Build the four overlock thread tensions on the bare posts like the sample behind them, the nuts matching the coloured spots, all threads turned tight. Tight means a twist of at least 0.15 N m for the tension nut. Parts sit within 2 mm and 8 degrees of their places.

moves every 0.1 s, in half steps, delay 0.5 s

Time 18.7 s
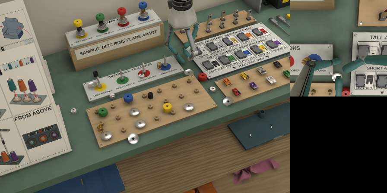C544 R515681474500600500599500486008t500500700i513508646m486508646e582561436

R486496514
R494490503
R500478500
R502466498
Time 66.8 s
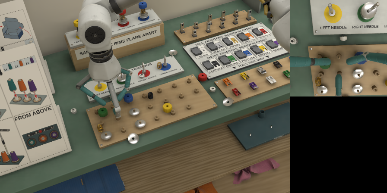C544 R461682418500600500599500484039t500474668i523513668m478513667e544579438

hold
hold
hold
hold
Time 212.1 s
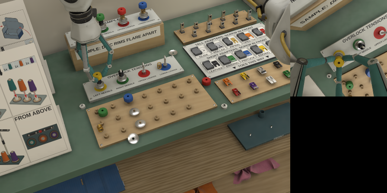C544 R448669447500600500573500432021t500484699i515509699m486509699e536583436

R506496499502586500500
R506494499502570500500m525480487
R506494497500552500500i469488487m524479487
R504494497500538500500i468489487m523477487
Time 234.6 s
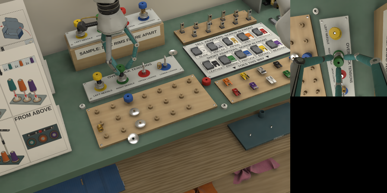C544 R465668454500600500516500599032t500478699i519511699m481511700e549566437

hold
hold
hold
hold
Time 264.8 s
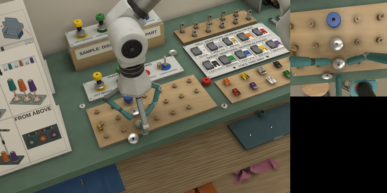C544 R481683406500600500597500476039t500474668i523513667m478513668e547557435

hold
R502500498
R504504497
R504510497
R504512497
R502512498
R502512498
R502508498
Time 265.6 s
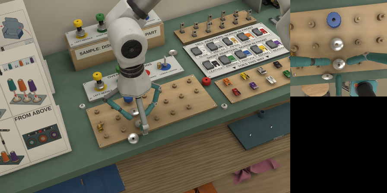C544 R481683406500600500597500476039t500474668i523513667m478513668e547558435

R502504498
hold
hold
Rm501499500
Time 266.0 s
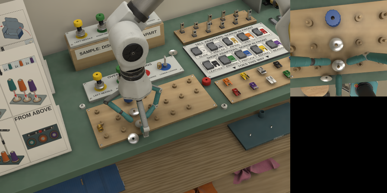C544 R481686406500600500597500476039t500474668i523513667m478513668e547559435

Rt500505500i496498501m504497500
hold
Rt500505500i496498500m505497500
Rt500505500i495497500m505498500
Rt500505500i495497500m505498500
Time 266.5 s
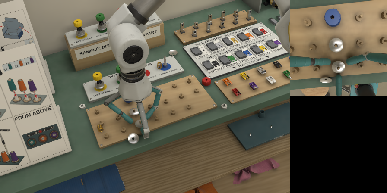C544 R481687406500600500597500476039t500474668i523513667m478513668e546560435

Rt500499500i495498500m500500499
Rt500502499i498499498m503498498
Rt500505497i495497496m506496496
Rt500505497i497498497m505497498
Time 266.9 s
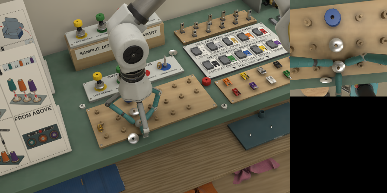C544 R481687406500600500597500476028t500480668i519511668m483510668e546560435

hold
R502488498t500502499i497498498
R502468498
R501454520500498500500i496498498
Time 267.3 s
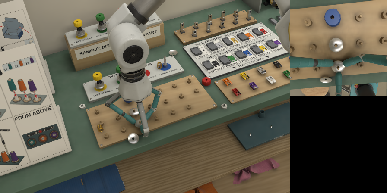C544 R481687406500600500597500476024t500481668i516509667m484509667e546560435

R503454557500496500500
R506464596500494500500
R507474622500494500500e538484501
R507478636500494500500
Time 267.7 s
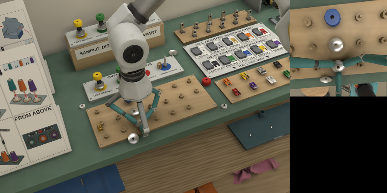C544 R481686406500600500597500476022t500483666i515509667m485509667e546559435

R509480638500494500500
R509480640502494502500
R509482638502494502500
R508484630502494500500
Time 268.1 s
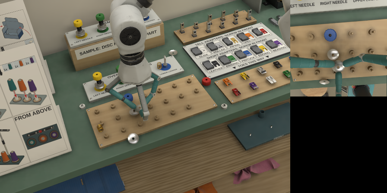C544 R481679417500600500598500478022t500483666i515508667m485509667e550553434

R508488616502494500500
R506494583
R504496545
hold
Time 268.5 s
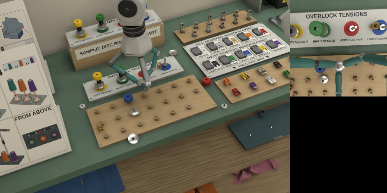C544 R482676441500600499598500482022t500483666i515508667m485509667e556552434

hold
R502496498
hold
hold
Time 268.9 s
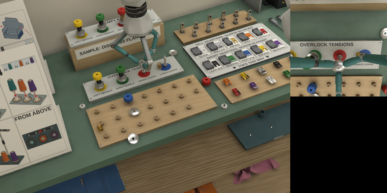C544 R483675459500600499599500485022t500483666i515508667m485509667e557555435

R502500498
R502504498
R502508498
R502512498
R502512498
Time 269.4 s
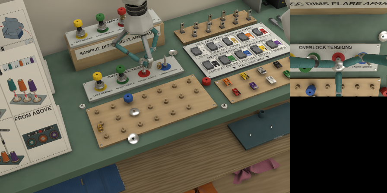C544 R483675461500600500599500485022t500483666i515508667m485509667e557555436

R502512496
R502512498
R502514498
hold
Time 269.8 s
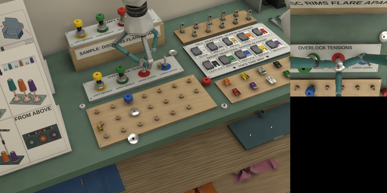C544 R483676461500600500599500485022t500483666i515508667m485509667e557556436

R504500499
R502500500
hold
R500500498
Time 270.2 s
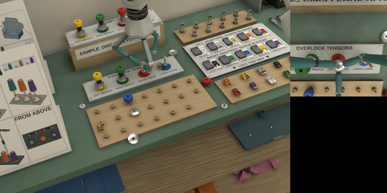C544 R483679461500600500599500485022t500483666i515509667m485509667e556557436

hold
R502500496
R502502496
R502504498
R502508498
R502514498
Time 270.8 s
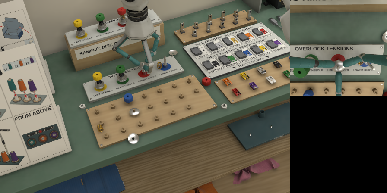C544 R483679461500600500599500485022t500483666i515509666m485509667e556558436

R502498498
hold
hold
hold
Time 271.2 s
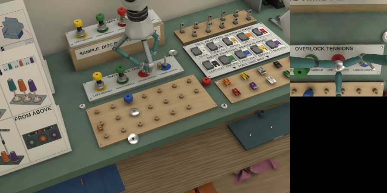C544 R483679461500600500599500485022t500483666i515508666m485509666e556558436

hold
hold
hold
hold
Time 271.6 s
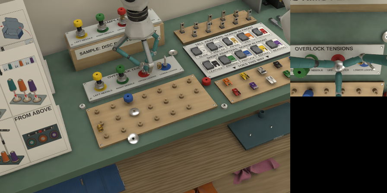C544 R483679461500600500599500485022t500483666i515508666m485509666e556558436

hold
R502498500
hold
R500500500
R500500498
R501500496
R502502496
hold
R504502499
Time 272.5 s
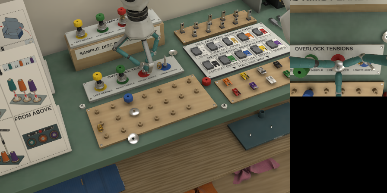C544 R483679461500600500599500485022t500483666i515508666m485509667e556558436

R502504498
R502506498
R502510498
R502514498
R500498498
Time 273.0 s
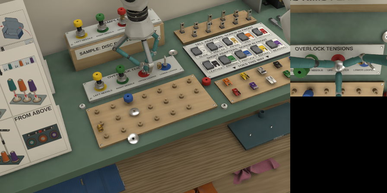C544 R483679461500600500599500485022t500483666i515508666m485509666e556558436

hold
hold
hold
hold
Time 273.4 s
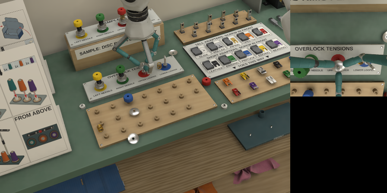C544 R483679461499600500599501484022t500484665i515508666m485509666e556558436

hold
R502500498
hold
R504498499
R504500501
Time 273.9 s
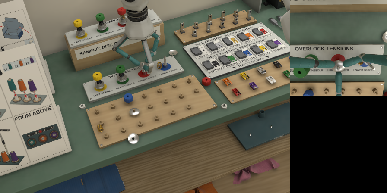C544 R483679461500600500599500485022t500484665i515509666m485509666e556558436

R502500502
R500500500
R498500498
R499502496
R503502494
R504502497
R506504499
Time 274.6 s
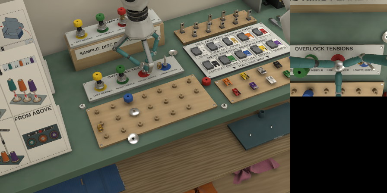C544 R483679461500600500599500485022t500483666i515509666m484509667e556558436

R502502500
R500500500
R500504498
R500508498
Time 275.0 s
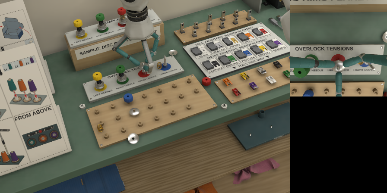C544 R483679461500600500599500485022t500484666i515509666m485509666e556558436

R502510498
R502512498
R502512498
R502512498
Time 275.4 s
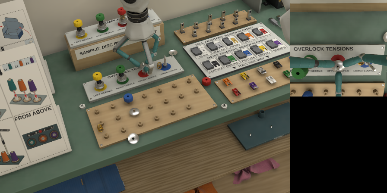C544 R483680461500600500599500485022t500483666i515508667m485509667e555558436

R500512498
R502512498
R502510498
hold
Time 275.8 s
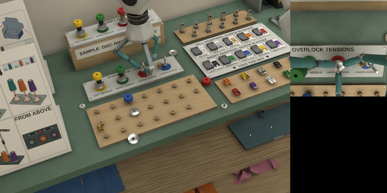C544 R483682461500600500599500485022t500483666i515508667m485509667e555559436

hold
hold
Rt500501500i498499499m503498499
Rt500496501i502502500m498501500
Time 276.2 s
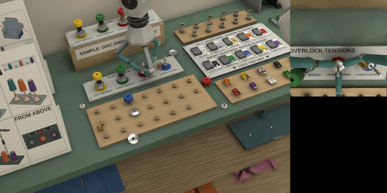C544 R483685461500600500599500485022t500483666i515509667m485509667e554560437

Rt500492502i506504501m494503501
Rt500491502i507504501m493504501
hold
Rt500498500
hold
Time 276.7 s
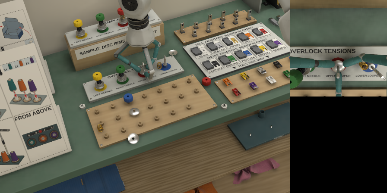C544 R483686461500600500599500485022t500483666i515508667m485509667e554561437

hold
R502494498
R502488498500498500500
R500470484502492500500
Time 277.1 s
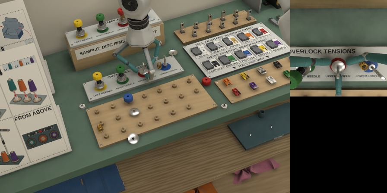C544 R483686461500600500599500485038t500474668i522512667m478512668e554561437

R497448461506484503500
R495444431514472504500
R492458400520460504500
R491480380524452503500
R488498373524446501500e477484491
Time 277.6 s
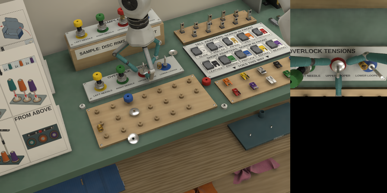C544 R483685461500600500599500485039t500474668i522513667m478513668e554560437

R486506371524446499500e464502495
R488512370525446497500e457524503
R488514370527448495500e449542508
R488514371529448494500
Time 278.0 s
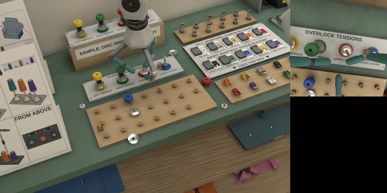C544 R482678449497600508600503503039t500474668i522513667m478513668e556553435

R488514373529448494500
R488514373529448492500
R488514386527454491500
R490512400525462491500
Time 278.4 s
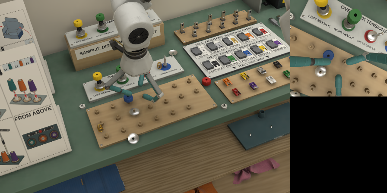C544 R479679428493597522594499535039t500474668i522513667m478513668e551550433

R494508433517474494500
hold
R502498486
hold
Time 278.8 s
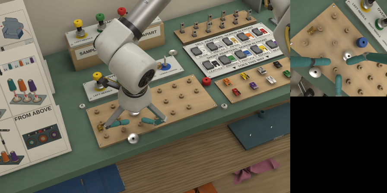C544 R477682407489593535578487561039t500474668i522513668m478513668e541565435

R502498496502500500500
R502498498
hold
hold
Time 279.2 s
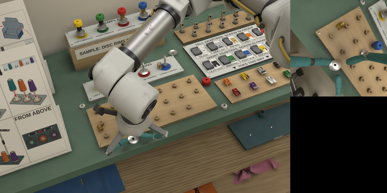C544 R475683397486590541568479570039t500474668i522513668m478513668e535590436

R502500498498500500500
R502504498496500498500
R502508500495500495500
R502510500
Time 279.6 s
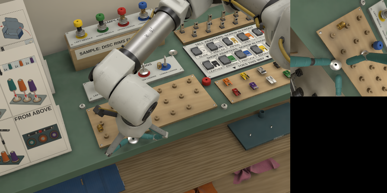C544 R475683397486590542568478570039t500474668i522513668m478513668e535591435

R502510498
R502512496
R502512496
R502512498
R502510498
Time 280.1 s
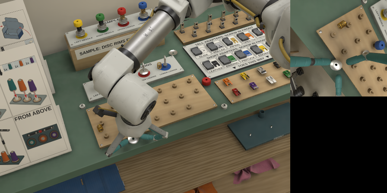C544 R475684397487591540568478571039t500474668i522513668m478513668e535591435

R502506498
hold
R502498498
hold
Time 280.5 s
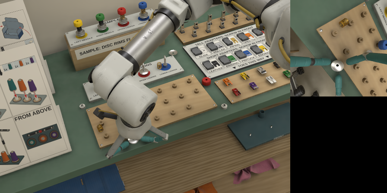C544 R475687397488591540567478571039t500474668i522513668m478513668e535592435

hold
Rt500499501
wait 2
Rt500501501i498499500m502499500
Rt500504501i496498500m504497500
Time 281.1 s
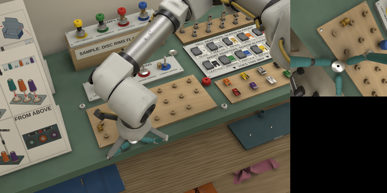C544 R475687397488591539567479571038t500475667i522513668m478513668e535592435

Rt500505500i496498500m504497500
Rt500505500i496498500m504497500
Rt500505500i496498500m505498500
Rt500505500i496497500m505498500
Rt500501500i500499500m501500500
Rt500501499i497499499m503498498
Rt500502498i496498497m504498497
Rt500502499i497498498m503498498
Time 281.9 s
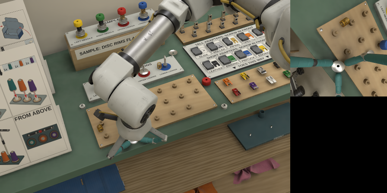C544 R475688397488591540567478571028t500480667i518510667m482510668e535592435

hold
hold
Ri498499500
Rt500502499
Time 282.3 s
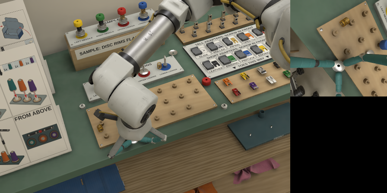C544 R475687397488591540567478571023t500483667i516509668m484509668e535592435

hold
hold
hold
Ri497499499m504498498
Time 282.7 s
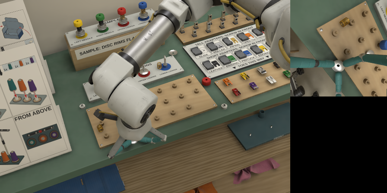C544 R475687397488591540567478571022t500483667i516509666m485509667e535592435

Rt500503498i497498499m504497498
R502494500
R501488504498500500500t500502499i498499500m503498498
R504474531494500499500
R510460564488500497500
R514456599483502494500i498499499
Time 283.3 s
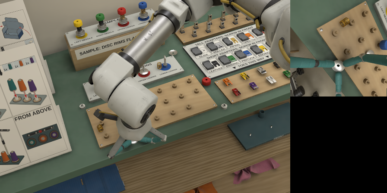C544 R475687397488591540567478571022t500483667i516509667m485509667e535592435

R515458621477502493500
R513464635474504495500i497499498e560344473
R512468643474504495500t500503499i497498498m504497498e565396482
R514472645474504495500e565446494
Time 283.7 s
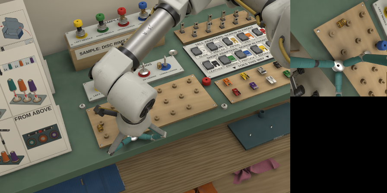C544 R476685400488592538567479571022t500483667i516509667m485509667e536588436

R514474647474502495500t500502499i498499499m503498498
R516476643472502495500
R516478641474502495500m502498499
R514484627476502495500
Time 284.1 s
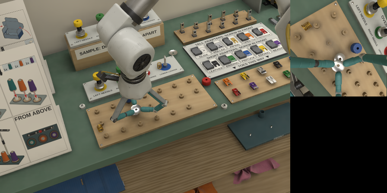C544 R478680419493596526567485572022t500483667i516509667m485509667e543555433

R513488606480500496500
R510492568
R506494533494498499500
hold
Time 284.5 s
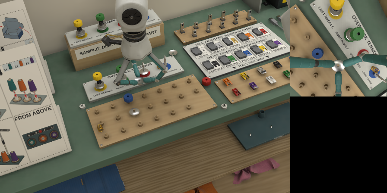C544 R481676444497599511569494572022t500483667i516509667m485508667e554548433

hold
hold
hold
R502500496
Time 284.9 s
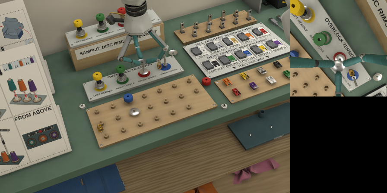C544 R483675460500600500569500572022t500483667i516509667m484508667e557554435

R504504497
R504508497
R504510497
R502512496
R502512498
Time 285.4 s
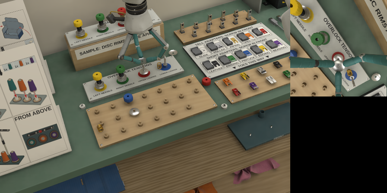C544 R483674461500600500569500573022t500483667i516509667m484508667e557555435

R502508498
R504504499
hold
R502498498
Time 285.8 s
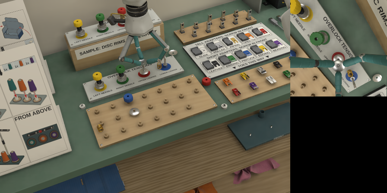C544 R483676461500600500569500573022t500483667i516509667m484508667e557555435

R500498498
hold
R501498496
hold
